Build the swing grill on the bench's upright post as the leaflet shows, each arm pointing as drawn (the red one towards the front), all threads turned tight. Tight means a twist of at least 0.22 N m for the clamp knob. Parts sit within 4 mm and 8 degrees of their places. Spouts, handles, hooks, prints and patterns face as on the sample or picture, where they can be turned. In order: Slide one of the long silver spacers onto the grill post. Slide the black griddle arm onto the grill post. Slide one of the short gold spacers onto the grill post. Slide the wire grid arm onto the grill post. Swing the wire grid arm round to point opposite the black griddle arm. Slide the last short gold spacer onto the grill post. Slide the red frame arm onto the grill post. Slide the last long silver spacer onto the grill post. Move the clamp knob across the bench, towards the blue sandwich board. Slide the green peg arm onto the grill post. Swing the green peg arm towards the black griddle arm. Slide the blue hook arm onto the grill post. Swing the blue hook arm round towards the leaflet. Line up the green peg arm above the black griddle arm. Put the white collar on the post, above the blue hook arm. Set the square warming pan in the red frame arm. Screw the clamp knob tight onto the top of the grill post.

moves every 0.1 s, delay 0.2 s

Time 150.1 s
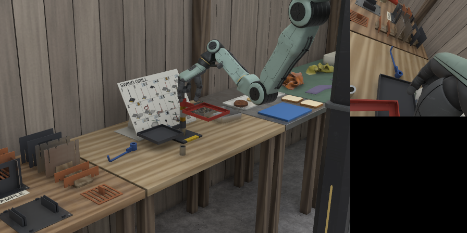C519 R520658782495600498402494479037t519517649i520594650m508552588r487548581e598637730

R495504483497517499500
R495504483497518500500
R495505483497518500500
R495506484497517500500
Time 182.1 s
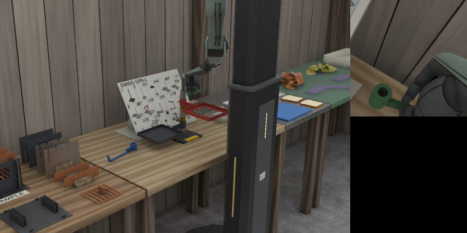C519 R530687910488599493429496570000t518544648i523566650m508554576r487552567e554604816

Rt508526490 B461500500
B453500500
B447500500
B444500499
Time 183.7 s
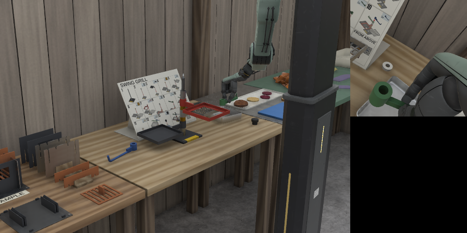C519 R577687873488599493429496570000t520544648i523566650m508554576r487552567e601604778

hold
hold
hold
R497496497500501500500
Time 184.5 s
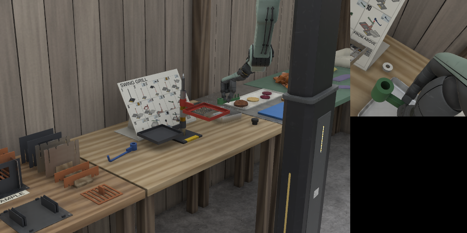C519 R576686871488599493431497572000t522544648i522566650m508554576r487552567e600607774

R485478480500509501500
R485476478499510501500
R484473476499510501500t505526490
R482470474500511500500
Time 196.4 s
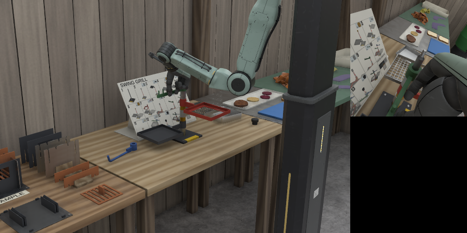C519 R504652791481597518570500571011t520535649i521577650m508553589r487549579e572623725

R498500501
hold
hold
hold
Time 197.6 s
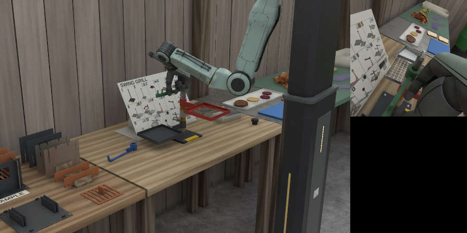C519 R504651790481597518570500571011t520535649i521577650m508553589r487549579e572623725

R504492489499493499500
R502498488498490497500
R500505488498487496500
R498510488498485496500
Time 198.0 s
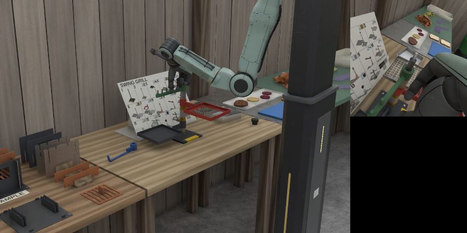C519 R506647786482597516564500577011t520535649i521577650m508553589r487549579e575623723

R497513487498483495500
R496515488498482495500
R496516488498483495500
R496515488499483495500
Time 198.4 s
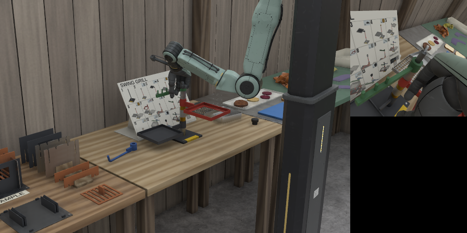C519 R505652780486599509544498590011t520535649i521577650m508553589r487549579e580624721

R495516489499483495500
R495517490499483496500
R494517490500483496500
R493517490501483495500
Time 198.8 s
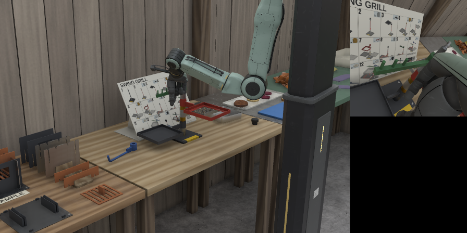C519 R503660774494600503515498599011t520535649i521577650m508553589r487549579e586625718

R493517491501483495500
R493518492501483495500
R492519492501483495500
R491519493501483496500
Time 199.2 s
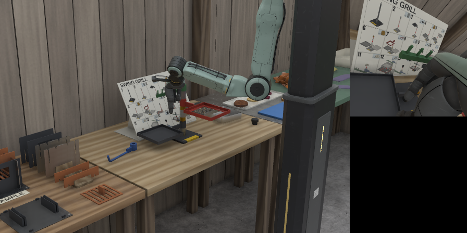C519 R500667770500600504492496600011t520535649i521577650m508553589r487549579e589625717

R490519494502483496500
R489519495503484496500
R489520496503484496500
R488520497503483496500
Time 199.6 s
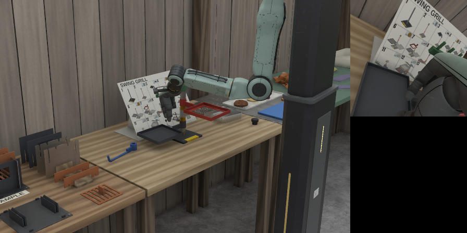C519 R496676768507599507466495594011t520535649i521577650m508553589r487549579e590625717

R487520498503483496500
R486520500503483496500
R486520502504484497500
R486520503504485498500
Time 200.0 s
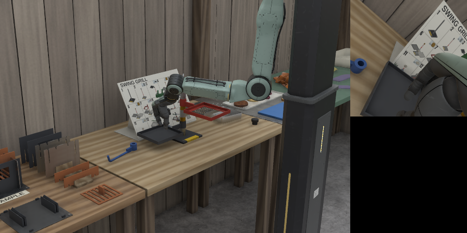C519 R491685767512598515442495582011t520535649i521577650m508553589r487549579e589625717

R488520503503487498500
R493518501503491499500
R497515499502494500500
R501512497
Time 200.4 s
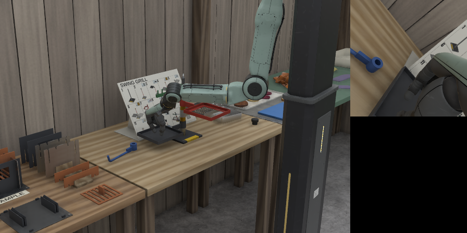C519 R485695768512596523425494566011t520535649i521577650m508553589r487549579e586625718

R505508495500499500500
R506505494
R505502495
R506501496t500499500
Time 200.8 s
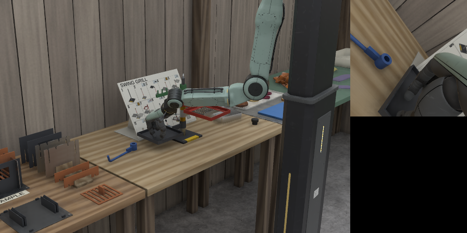C519 R486699766512596524423493564010t520535648i521577650m508553589r487549579e587625718

R506501496
R505500496
R504500497t500498501
R502500498
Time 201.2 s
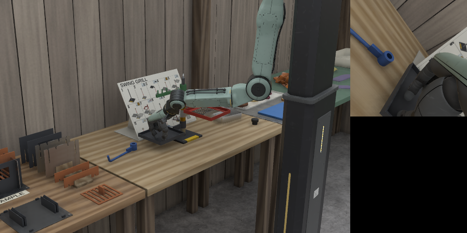C519 R488699765512596524423493564010t519536648i521577650m508553589r487549579e589625717

R501500498
R501500499
Rt501499500
hold
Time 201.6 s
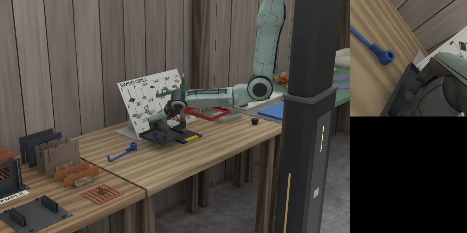C519 R489699764512596524423493564011t519534649i521577650m508553589r487549579e591625717

hold
R499499501t500498500i499502500
R497496502t500495500i499506500
R494492503500499500500t500493500i499508500
R490488502501498500500
R482486499503496498500
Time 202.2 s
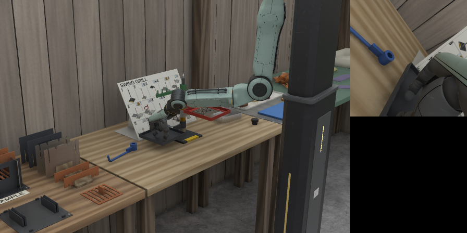C519 R488698764512596524423493563017t519531649i520581650m508553589r487549579e590625717

R473486496504494497500
R464491492506491495500
R459499488508488494500
R456506487509487495500
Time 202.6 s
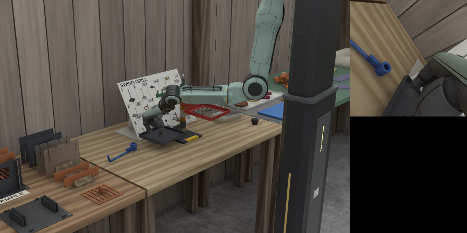C519 R481692764512595528419493559023t519527649i520585650m508553589r487549579e584625718

R456511487509487495500
R462512489508488496500
R469512491506489497500
R478510494504492499500
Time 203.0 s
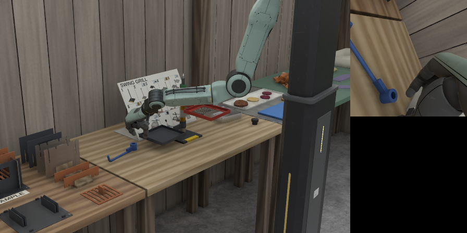C519 R462694760514589543409494542023t519527649i520586650m508553589r487549579e566621719

R487506497503495500500
R495503498
hold
hold
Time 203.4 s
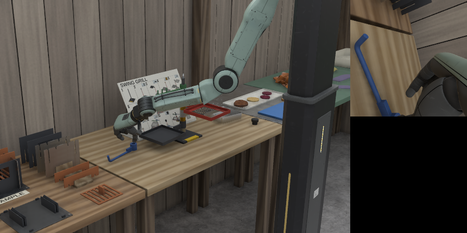C519 R451698758512584552405495529023t519527649i520586650m508553589r487549579e554617718

hold
hold
hold
R500502501t500506500i500494500
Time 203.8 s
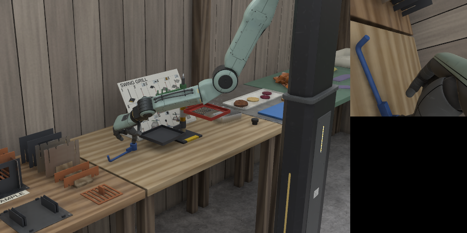C519 R451698757511585552405495529023t519527649i520586650m508553589r487549579e555618718

R500506501t500508500i501493500
R500510501i501493500
R500514501t500506500i501493500
R500517501t500505500i501493500
R500517500t500505500i501493500
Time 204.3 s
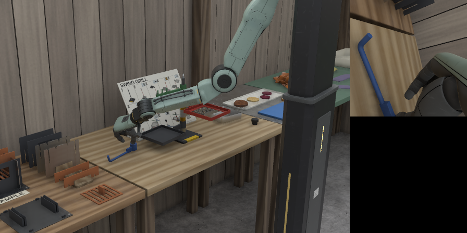C519 R451702758511585552405495529012t520534649i521579651m508553589r487549579e552616718

R500514500t500505500i501493500
R501511500t500505500i501493500
R500507500t500505500i501493500
R500505500t500502499i500496499
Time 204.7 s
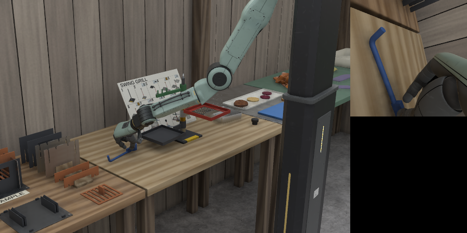C519 R451708758511585552405495529003t520539649i522571651m508553589r487549579e548615719

Rt501513496i502487495m500500499r500500499
Rt503524491i504476489m500500496r500500496
Rt504532487i506469485
Rt504531487m500500496r500500496
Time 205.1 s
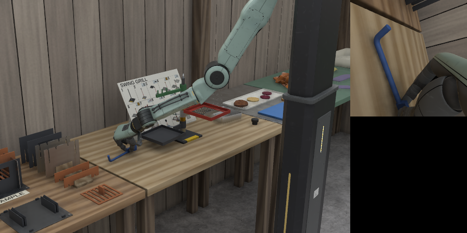C519 R451710758511585552405494529000t520542649i522567651m508553589r487549579e546614719

Rt505531487m500500496r500500497
Rt507531487m500500496r500500497
Rm500500496r500501497
hold
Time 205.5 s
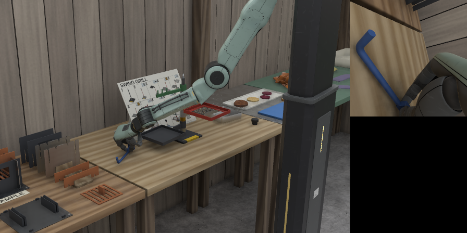C519 R451710758511585552405495529000t517543648i522565650m508553584r487549574e546614719

Rm500500496r500501497
hold
Rt508531487m500501497r500501497
R500498500
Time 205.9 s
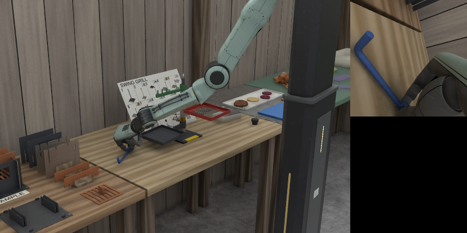C519 R451710758511585552405495529000t517543648i522565650m508553579r487550571e546614719

R500494500
R502485502500498500500
R505476504500497500500
R508471506501496500500
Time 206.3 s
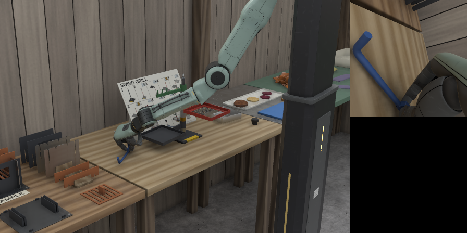C519 R451709758511585552404495529000t517543648i522565650m508554576r487551568e550616719

R509467507501494500500
R509466508501494499500t509532486m500500499r499501499
R510463509501493499500
R511460510501492500500
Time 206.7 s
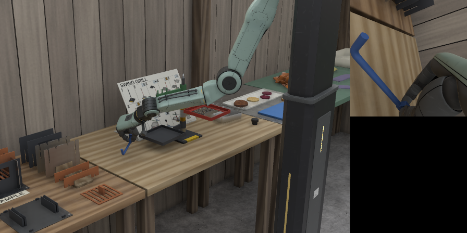C519 R454696761507584553402495521000t517543648i522565650m508554576r487551568e564621719

R514456511501492500500
R517452513501491500500
R519450515501490500500t510531487
R520450515501491500500
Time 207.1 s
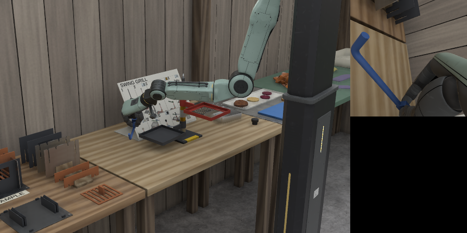C519 R460677765501584555401495509000t517543648i522565650m508554576r486552567e576624720

R521451515501491500500
R523453516501491499500
R527455517500491499500
R529456518500491499500
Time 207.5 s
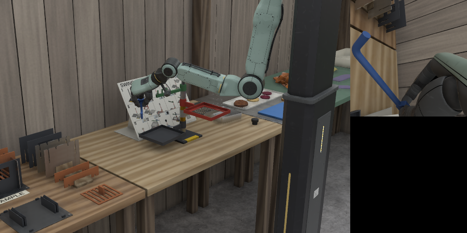C519 R469656772492583555400494493000t518543648i522565650m508554576r486552567e584625719

R533460520500491499500
R535463521500492500500
R539468522500492499500
R542473523500492499500
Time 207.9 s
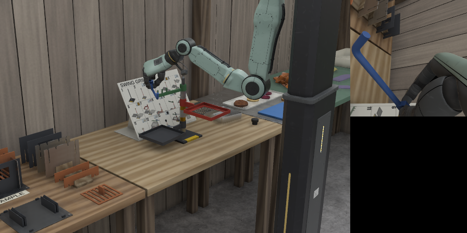C519 R483637779483583553402494479000t518543648i522565650m508554576r486552567e588625720

R544480523499493499500t510531487i505472487
R544486523498494498500
R542491522498495498500
R539496520499495498500
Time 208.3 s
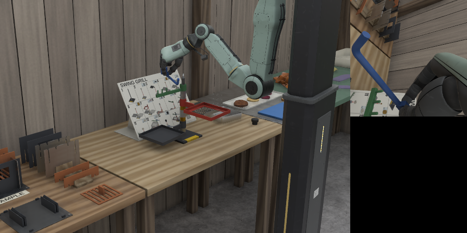C519 R499627787477583551406494468000t518543648i522565650m508554575r486552567e590625720

R533499517499496498500
R523500512t510532486
R513501508499500499500
hold
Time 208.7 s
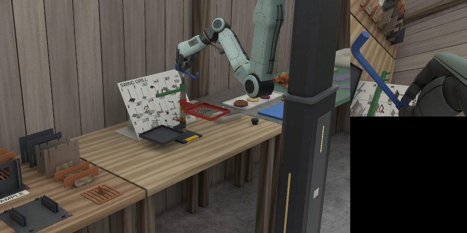C519 R517624795473584547409494459000t519543648i523565650m508554575r486552567e590625723

hold
hold
hold
R501500500499500500500
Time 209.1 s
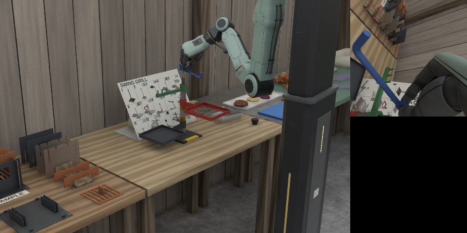C519 R519625797474584547409495459000t519543648i523565650m508554575r486552567e590625723

R502501501498500500500
R502503502496500501500
R502505502495500502500
R503507502495500502500t511532486
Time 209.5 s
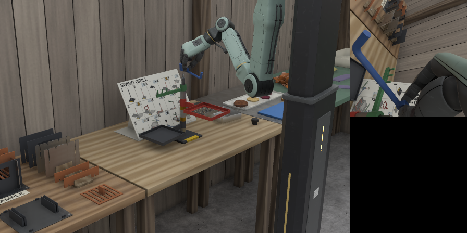C519 R519625797474585546409494459000t519543648i523565650m508554575r486552567e590625724

R502510501496500501500
R502512500497500501500
R501512500
R500511500
